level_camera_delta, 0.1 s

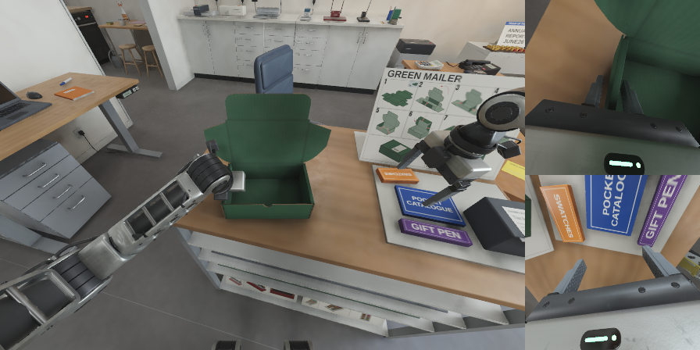R 384 354 306, -9 99 11, 13 12 -98, 101. L -99 431 355, 0 84 54, 100 0 0, 32. Base. Head 0 47. Camera 1324, 0 73 68, 100 0 0

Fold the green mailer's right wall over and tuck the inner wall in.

R557500502492525510509 L496454475501506500500 E500500
